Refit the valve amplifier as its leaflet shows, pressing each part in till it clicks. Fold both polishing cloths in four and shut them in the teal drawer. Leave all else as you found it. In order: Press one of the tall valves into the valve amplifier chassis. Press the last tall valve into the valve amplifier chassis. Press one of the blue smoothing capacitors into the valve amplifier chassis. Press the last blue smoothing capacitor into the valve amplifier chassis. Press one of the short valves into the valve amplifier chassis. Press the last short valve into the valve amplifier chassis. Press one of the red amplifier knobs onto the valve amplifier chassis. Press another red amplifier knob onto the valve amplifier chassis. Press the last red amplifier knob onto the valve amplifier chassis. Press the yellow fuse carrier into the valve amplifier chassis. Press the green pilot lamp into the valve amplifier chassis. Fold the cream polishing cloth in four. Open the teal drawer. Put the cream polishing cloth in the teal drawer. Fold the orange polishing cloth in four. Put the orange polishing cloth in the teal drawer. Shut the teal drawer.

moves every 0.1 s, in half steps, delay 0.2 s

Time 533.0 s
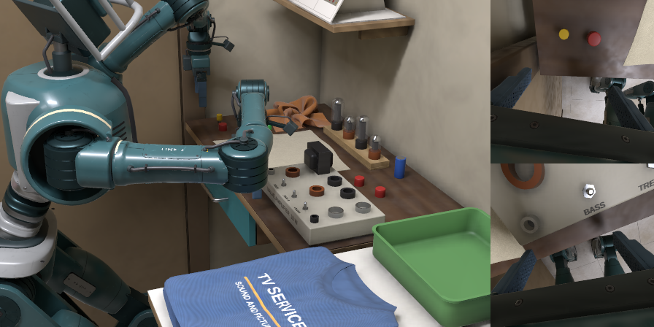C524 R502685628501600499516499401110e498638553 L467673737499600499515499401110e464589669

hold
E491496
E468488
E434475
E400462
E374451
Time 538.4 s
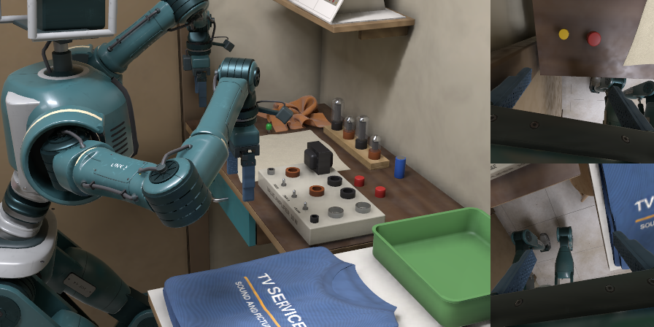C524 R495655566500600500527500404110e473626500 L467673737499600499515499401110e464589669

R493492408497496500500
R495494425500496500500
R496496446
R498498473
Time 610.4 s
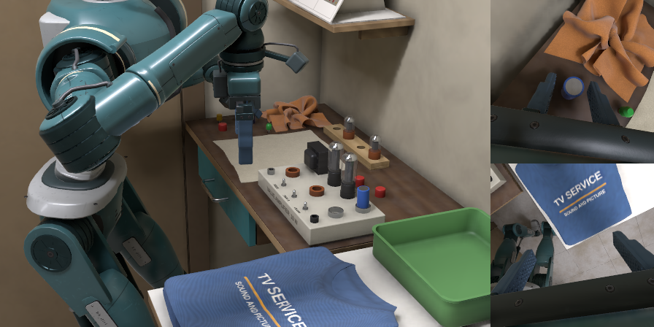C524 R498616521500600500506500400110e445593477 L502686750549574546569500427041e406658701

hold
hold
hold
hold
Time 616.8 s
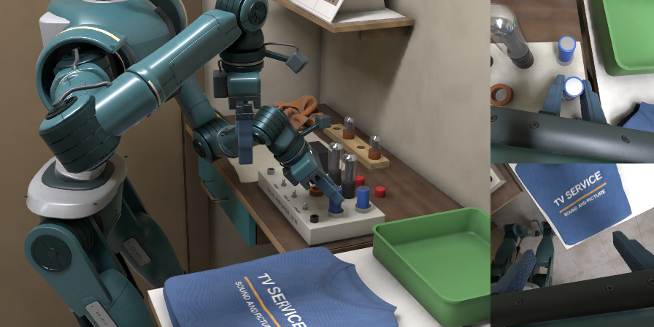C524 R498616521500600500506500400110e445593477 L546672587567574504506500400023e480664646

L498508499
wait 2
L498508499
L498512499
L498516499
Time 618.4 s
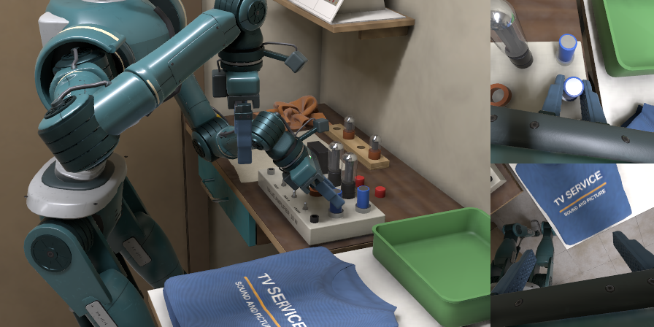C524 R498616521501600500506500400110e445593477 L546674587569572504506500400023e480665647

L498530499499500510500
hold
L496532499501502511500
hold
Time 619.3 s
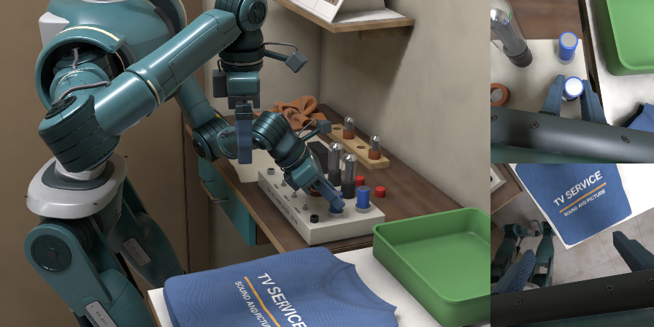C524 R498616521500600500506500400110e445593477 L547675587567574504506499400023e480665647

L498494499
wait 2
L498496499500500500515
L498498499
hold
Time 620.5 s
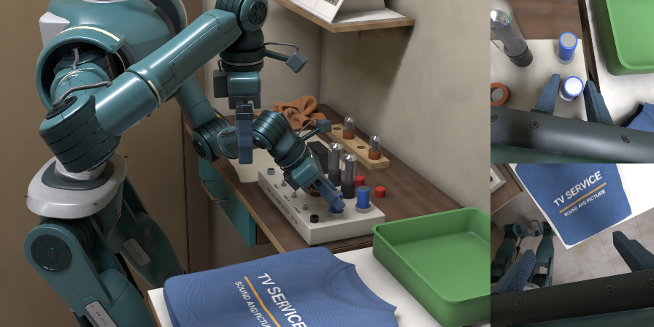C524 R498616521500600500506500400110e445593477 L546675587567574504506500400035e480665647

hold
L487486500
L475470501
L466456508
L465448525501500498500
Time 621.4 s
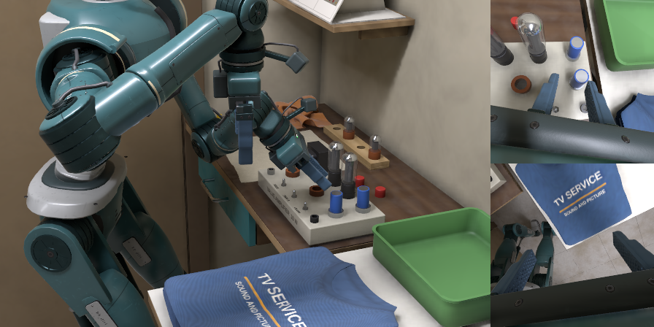C524 R498616521500600500506500400110e445593477 L539665591568574504506500400038e479666648

L493482590501500498500
L493488590501502498508
L491492589
L491492591500500500503
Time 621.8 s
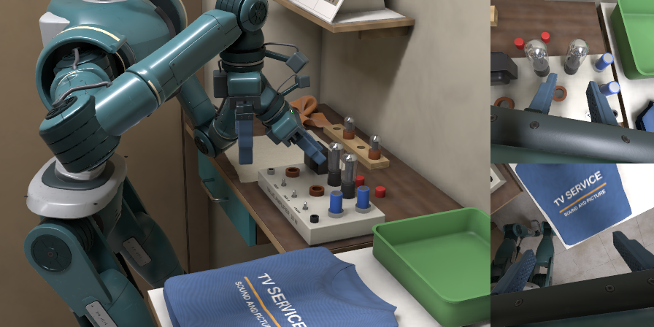C524 R498616521500600500506500400110e445593477 L538658611569572504506500400043e479668661

L493494592e481502574
L499496592499500502500
L511502587501502504500
L522508584501502504500
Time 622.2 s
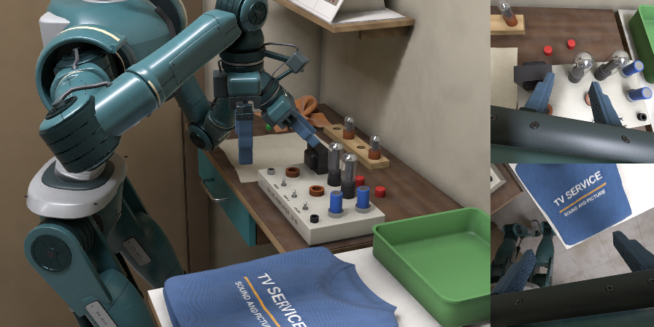C524 R498616521500600500506500400110e445593477 L536656630570572503505500400050e475670677

L532512585501502504500
L535512584500502506500
L537514585500502506500
L540516581500502506500
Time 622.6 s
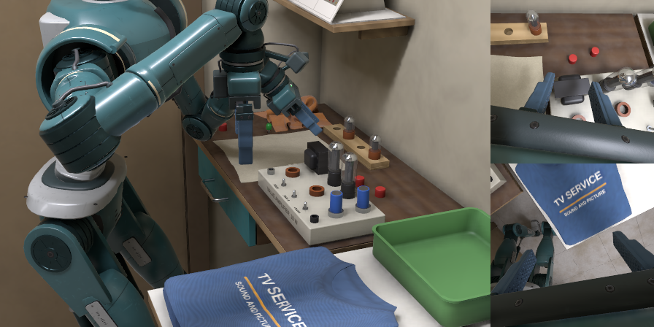C524 R498616521500600500506500400110e445593477 L540657648568574502503500400050e470668691

L550518570
L558524556499500502500
L569530542
L575536534
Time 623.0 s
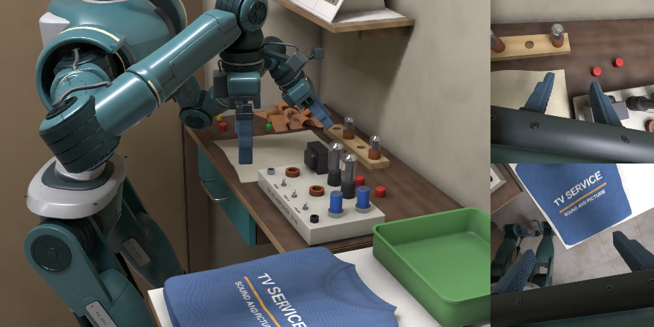C524 R498616521500600500506500400110e445593477 L549660665565576501501500400050e468665701

L578540524
L576542519
L562536511
L544528505
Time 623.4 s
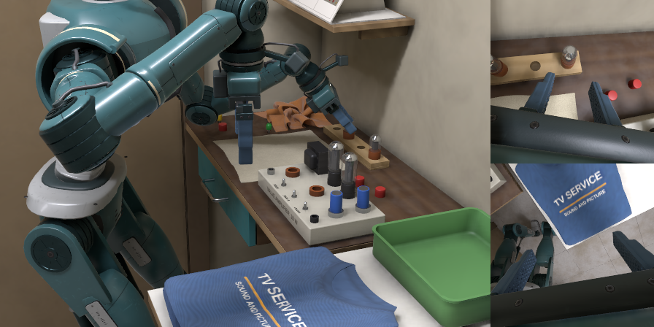C524 R498616521500600500506500400110e445593477 L565668673564577501501500400050e471663701

L523514501
L508504500
hold
hold
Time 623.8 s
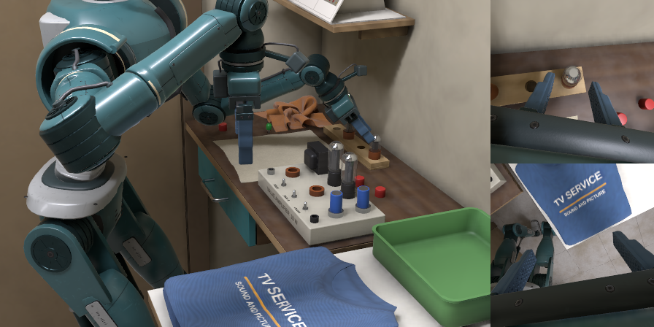C524 R498616521500600500506500400110e445593477 L575674674564577501501500400050e476662699

L504508499
L511514499
L519524500
L523528501
L525532501
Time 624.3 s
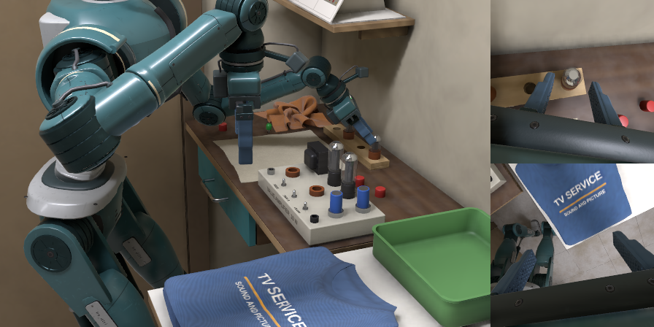C524 R498616521500600500506500400110e445593477 L576675674564577501501500400050e476663699

L525530501
L521524500
L515518500
L508510500
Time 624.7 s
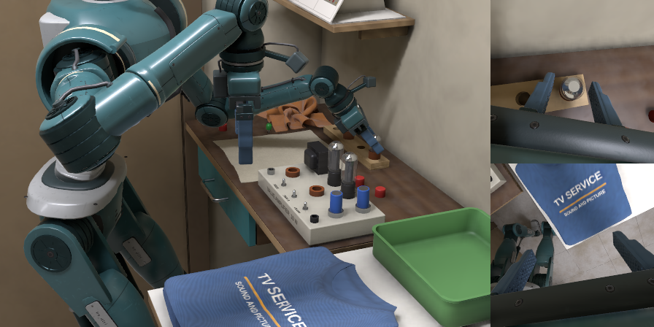C524 R498616521500600500506500400110e445593477 L581681674564577501501500400050e478663697

hold
hold
hold
L500500500500500500460
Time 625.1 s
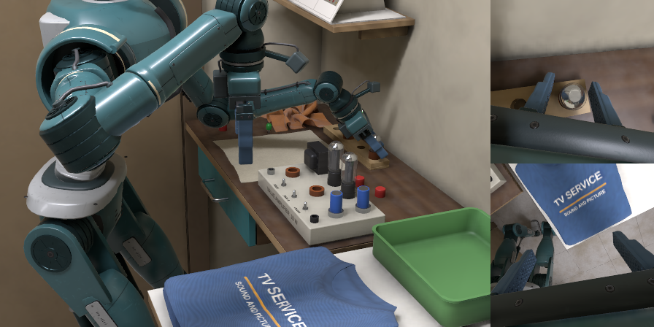C524 R498616521500600500506500400110e445593477 L583684674564577501501500400050e479662696

L500500500500500500460
L500500500500500500460
L500500500500500500463
hold
hold
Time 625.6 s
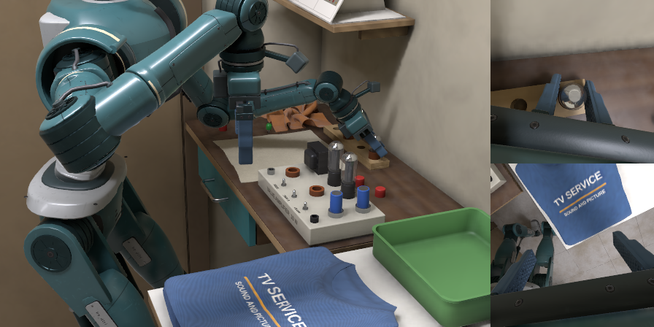C524 R498616521500600500506500400110e445593477 L583684674564577501501500400029e479663696

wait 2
L500488500
L500474500
L500466500
L498468499
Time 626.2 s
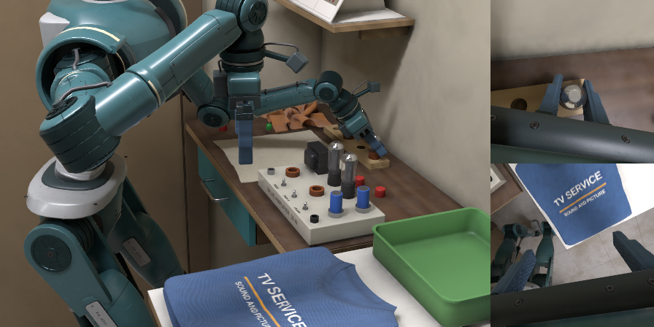C524 R498616521500600500506500400110e445593477 L583683674564577501501500400028e479662696

L486472498
L470472497
L449466490
L434460484
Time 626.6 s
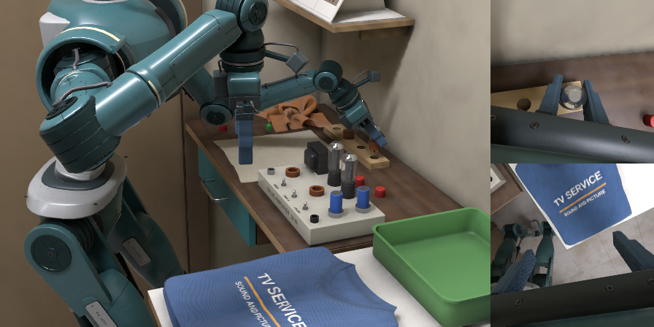C524 R498616521500600500506500400110e445593477 L582677674564577501501500400028e480661697

L427458478
L424456474
L424456474
L425458473
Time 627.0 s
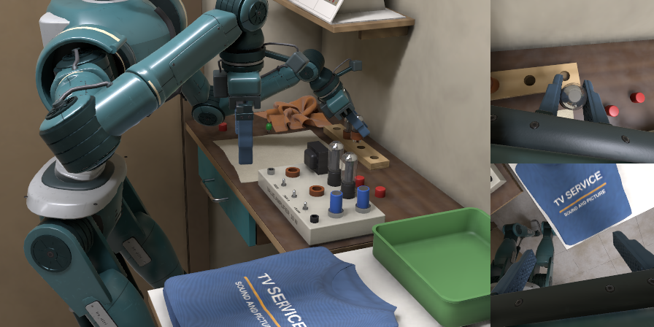C524 R498616521500600500506500400110e445593477 L569669671565576501501500400028e474663699

L428462467
L433468458
L442478444
L448490432
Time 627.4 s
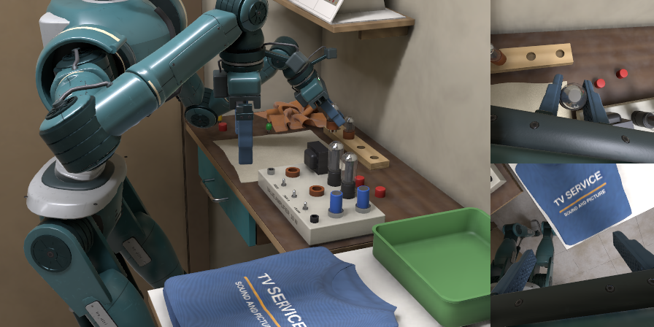C524 R498616521500600500506500400110e445593477 L555661666565576501501500400028e470665700

L452496425
L455498421e515510457
L458498420500502500500
L466502420
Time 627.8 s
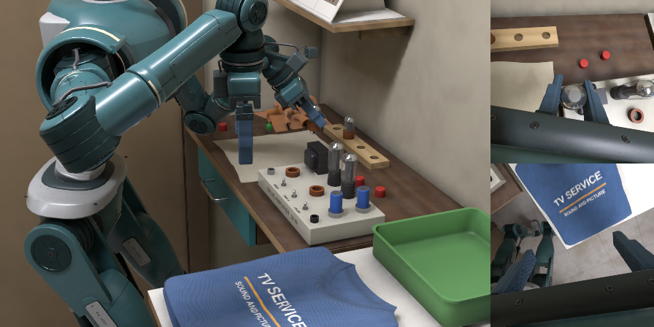C524 R498616521500600500506500400110e445593477 L542657652565576501502500400028e471667693

L481508419
L495514415
L506518414
L510520413500500500500
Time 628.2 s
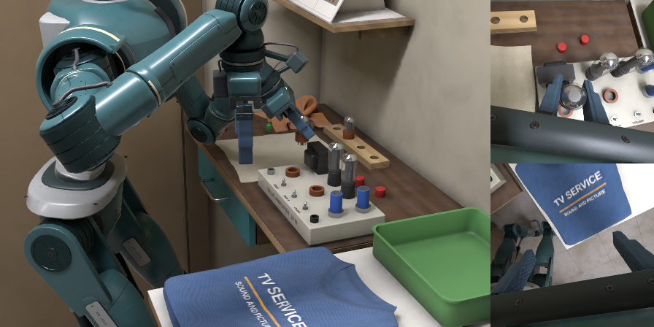C524 R498616521500600500506500400110e445593477 L535657636565576501501500400028e475669682

L520524422
L528530435
L528534458
L519532479e500500500
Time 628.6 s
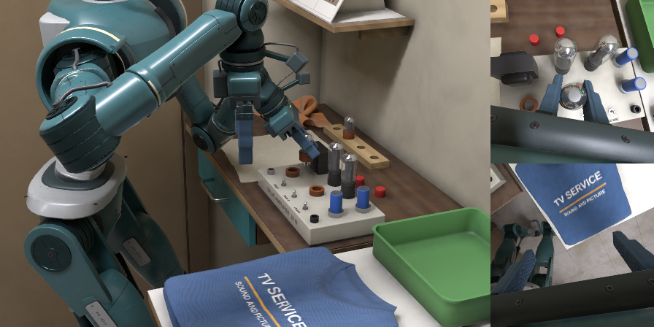C524 R498616521500600500506500400110e445593477 L537661618564577501501500400028e478669669

L508520494
hold
L500500500
hold
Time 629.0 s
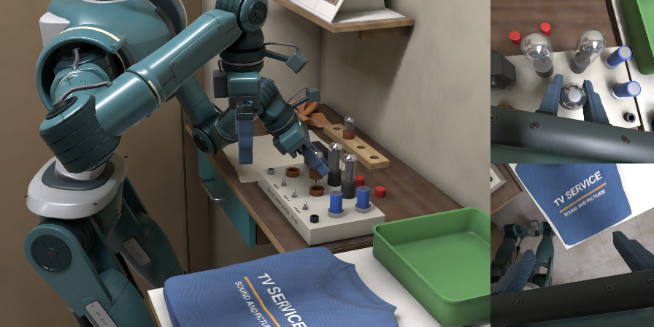C524 R498616521500600500506500400110e445593477 L541667612564577501501500400028e479669667

hold
L500502500
L502506501
L502514501
L501516503
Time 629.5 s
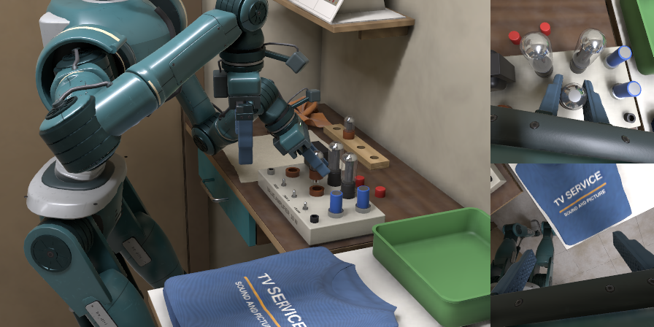C524 R498616521500600500506500400110e445593477 L541668612564577500501500400028e478669667

L501514503
L502510501
hold
hold
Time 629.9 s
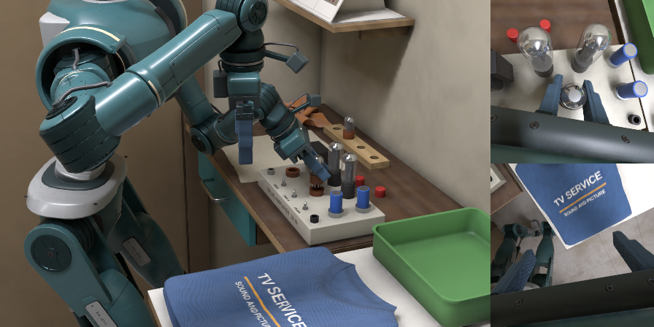C524 R498616521500600500506500400110e445593477 L542671612564577501501500400028e477669668

hold
L500502500
L500504500
L500508500
L498510499
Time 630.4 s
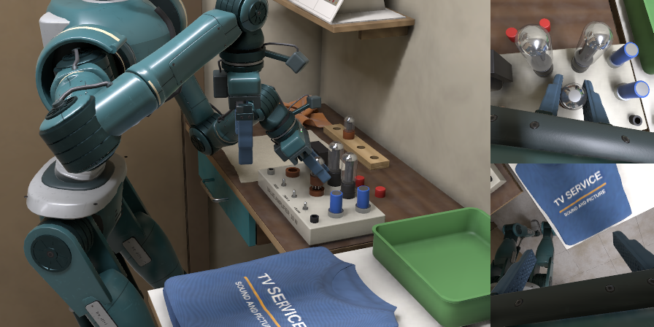C524 R498616521500600500506500400110e445593477 L542671612564577501501500400028e477669668

L497510501
L498510499
hold
hold
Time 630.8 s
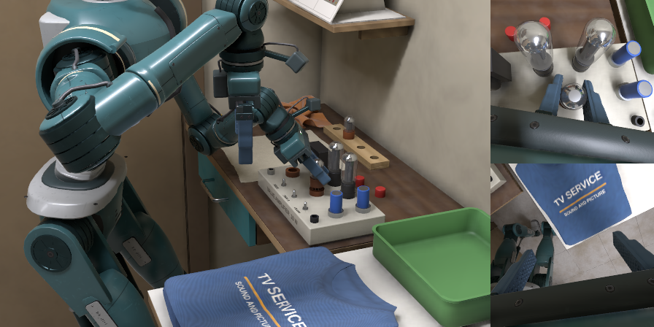C524 R498616521500600500506500400110e445593477 L542672612565576501501500400028e476670669

L498510499
L498512499
L498516499
L498516499
L498520499
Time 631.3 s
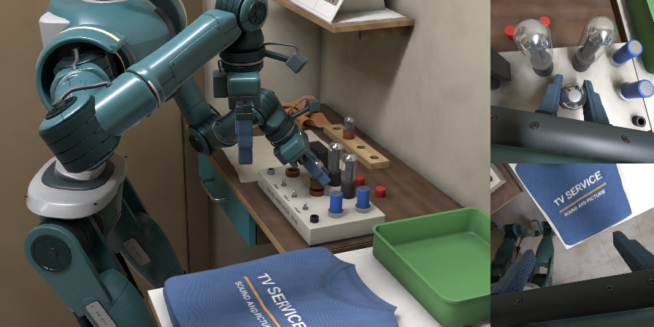C524 R498616521500600500506500400110e445593477 L542673612565576501501500400028e476670669

L498522499
L498524499
L500526500
hold
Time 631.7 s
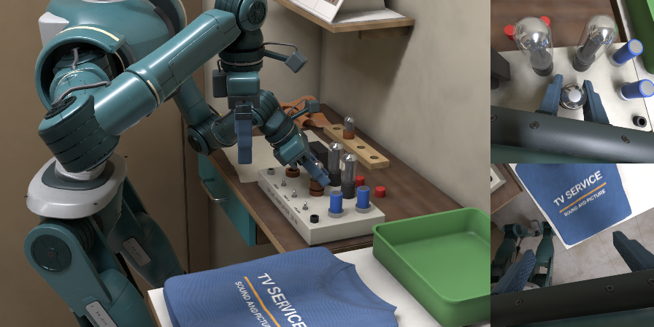C524 R498616521501600500506500400110e445593477 L542674612566575500501499400028e475670669

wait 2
L498512499
L498506499
L498500499
L498496499
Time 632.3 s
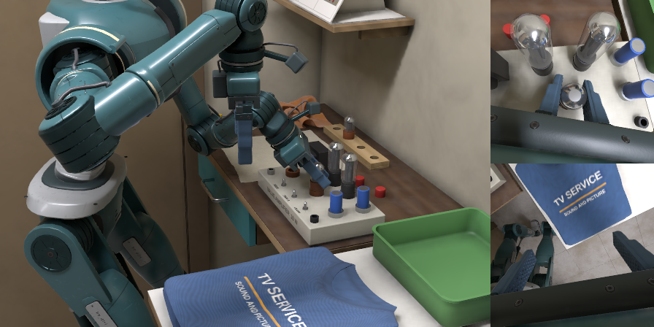C524 R498616521500600500506500400110e445593477 L542675612565576500501500400028e475670669

L498494499
hold
hold
L498496499500500500514
L498498499
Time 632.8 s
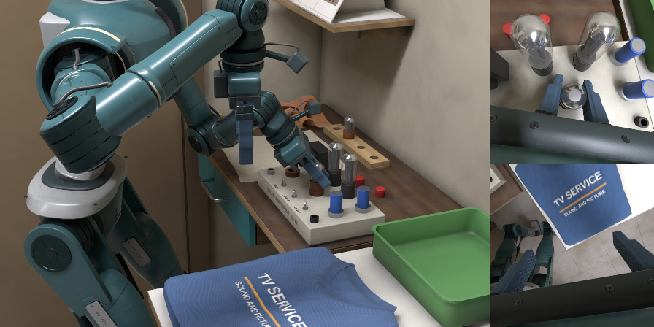C524 R498616521500600500506500400110e445593477 L542675612564576501501500400028e475670669

hold
hold
hold
hold
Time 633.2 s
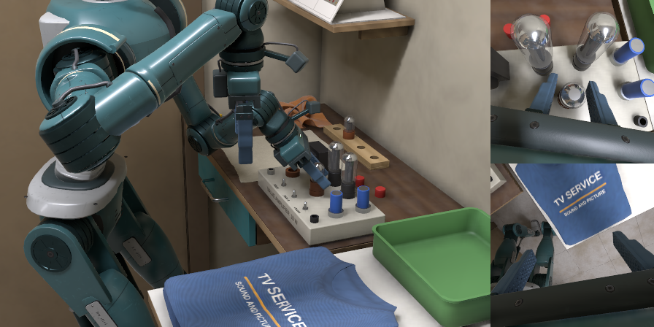C524 R498616521500600500506500400110e445593477 L542674612565576501501500400042e475670669

hold
L487486500
L473468500
L457448503
L452436512e511494491
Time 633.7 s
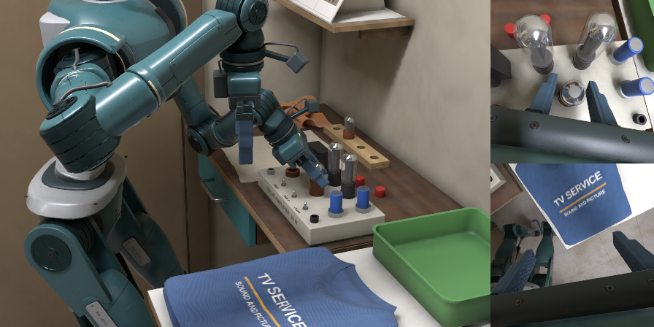C524 R498616521500600500506500400110e445593477 L540672612564576501501500400042e475670669

L464440535501500496500
L483452562500500492500
L504472583500500492500
L518486589
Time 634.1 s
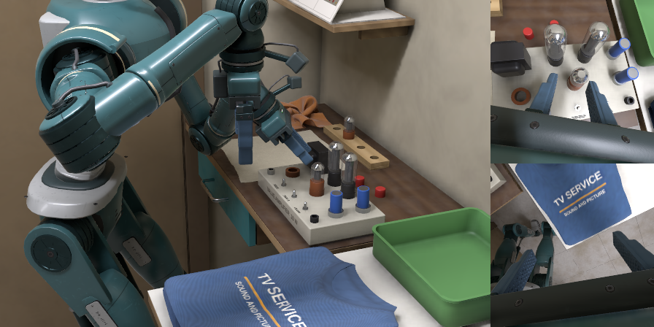C524 R498616521500600500506500400110e445593477 L532660617566575500501500400042e477670668

L529494590
L532498592
L533502590
L532504592500498500503e477484575
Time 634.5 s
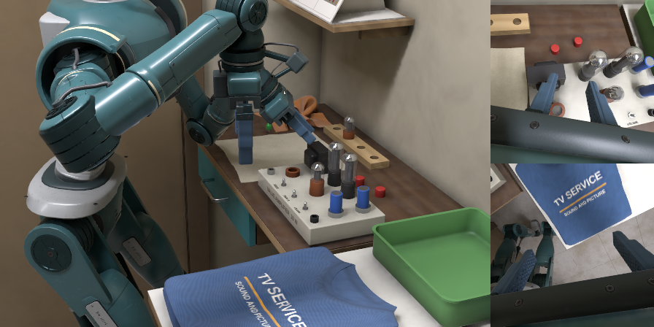C524 R498616521500600500506500400110e445593477 L536657636568573500501500400042e474669682

L528506592499498502500e471482575
L521512594e462482570
L517516595501500503500e455482564
L515516588501500503500
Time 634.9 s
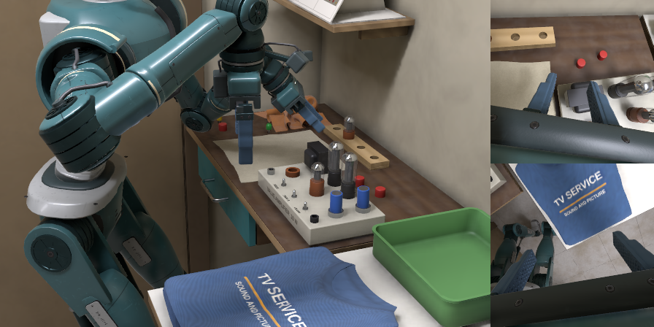C524 R498616521500600500506500400110e445593477 L542658653568573501501500400045e469666697

L509508557499500502500
L504502520
hold
hold
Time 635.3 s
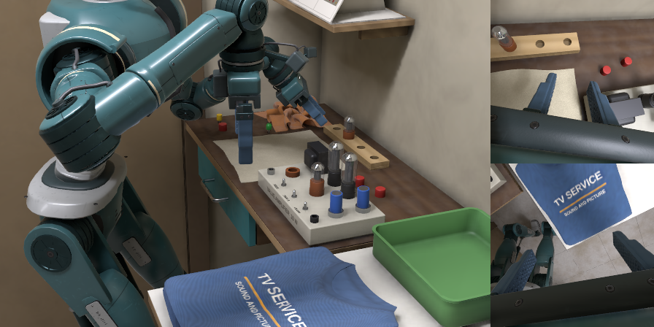C524 R498616521500600500506500400110e445593477 L545661670567575500501500400045e461663709

hold
hold
L507508538499500502503
L514514578499500502504
L516518597501500504500
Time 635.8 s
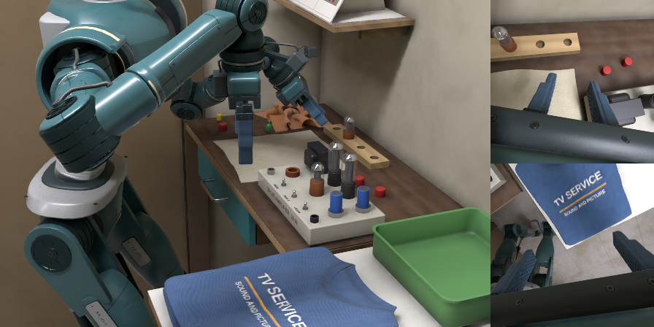C524 R498616521500600500506500400110e445593477 L545661670567575500501500400045e461663709

L517518595
L525522587
L536526580499500502500
L551534572
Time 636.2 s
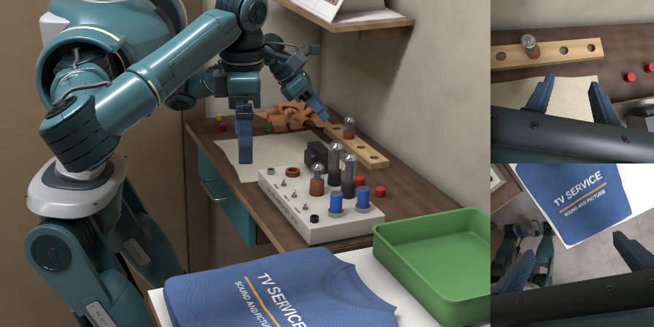C524 R498616521500600500506500400110e445593477 L548663685565576500501500400049e454658717

L558538562
L550534547
L538524533
L520512517
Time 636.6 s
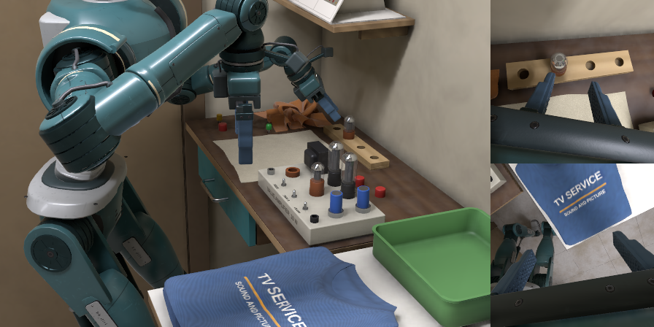C524 R498616521500600500506500400110e445593477 L558671703564577500500500400049e455656719

L506504506
hold
hold
L504506499
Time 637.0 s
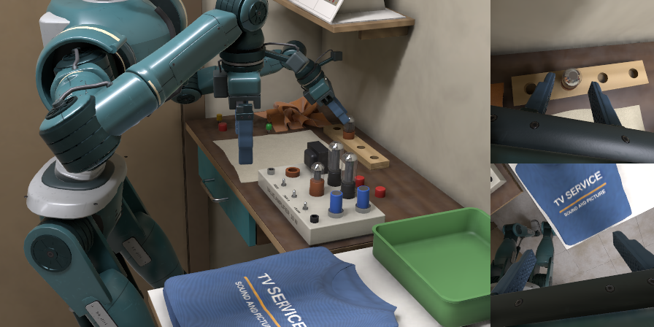C524 R498616521500600500506500400110e445593477 L563674707564577500500500400049e458655719

L511514499
L519524500
L523530501
L523530501
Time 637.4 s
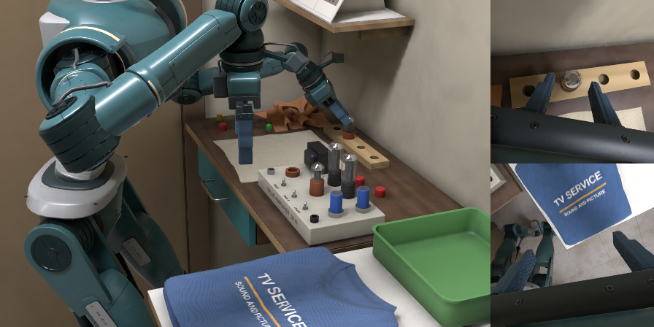C524 R498616521500600500506500400110e445593477 L564675707564577500501500400049e458656719

L521530500
L519524500
L515518500
L508508500
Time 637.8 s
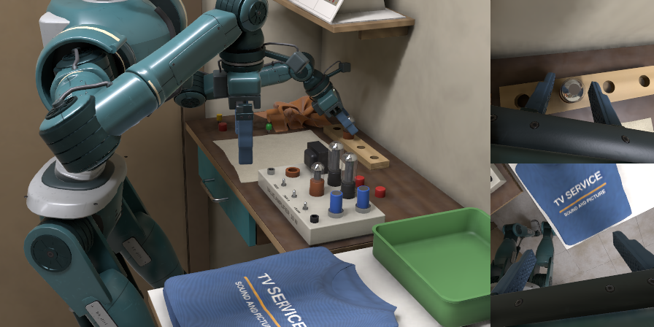C524 R498616521500600500506500400110e445593477 L569682707564577500501500400049e461657716

L502504501
hold
hold
L500500500500500500460
L500500500500500500460
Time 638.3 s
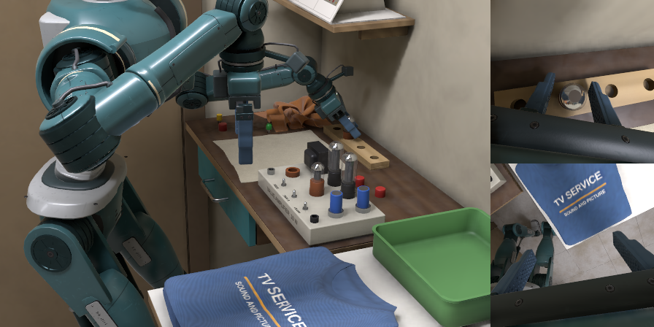C524 R498616521500600500506500400110e445593477 L571684707564577500501500400049e463657715

L500500500500500500460
L500500500500500500465
hold
hold
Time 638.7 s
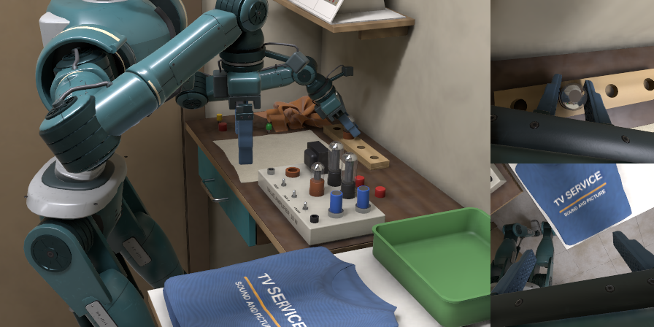C524 R498616521500600500506500400110e445593477 L571684707564577500501500400029e463657715

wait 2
L500486500
L500474500
L500468500
L498468499
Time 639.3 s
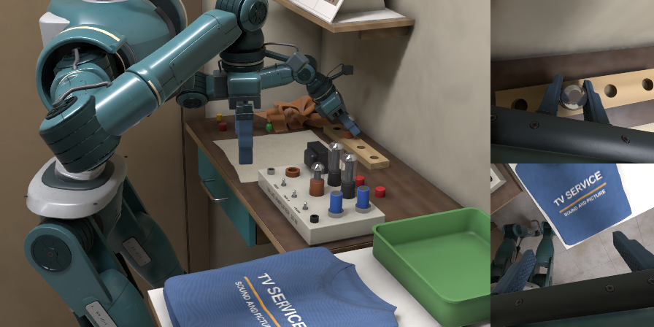C524 R498616521500600500506500400110e445593477 L571682707564577500501500400028e463657715

L488470492
L476472484
L463470465
L455466448
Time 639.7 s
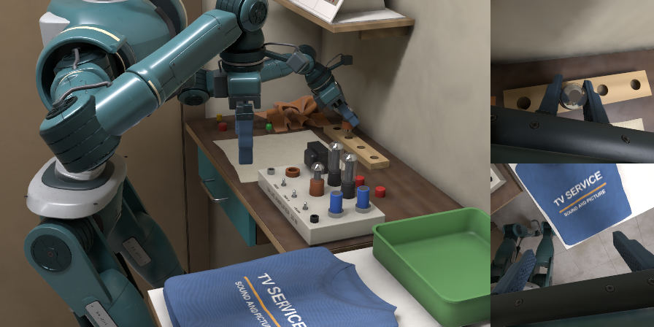C524 R498616521500600500506500400110e445593477 L569676706564577500501500400028e463656717

L452470437
L454472433
L455474430
L457472430
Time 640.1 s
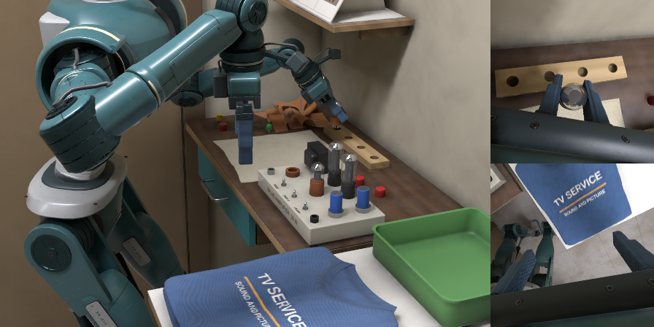C524 R498616521500600500506500400110e445593477 L561670697564576501501500400028e459657717

L455472430
L455474430
L455476430500500500500
L457480430
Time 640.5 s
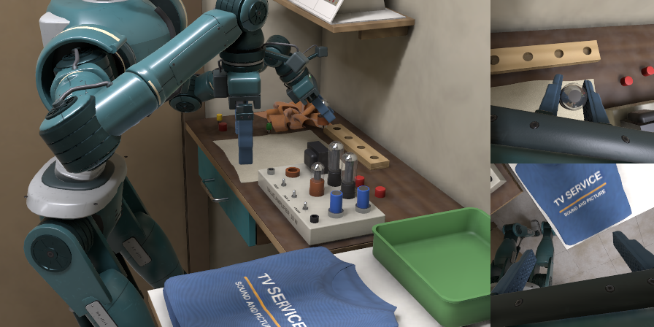C524 R498616521500600500506500400110e445593477 L551664683564577500501500400028e459659714

L458486426
L459494422
L459498422
L461498423
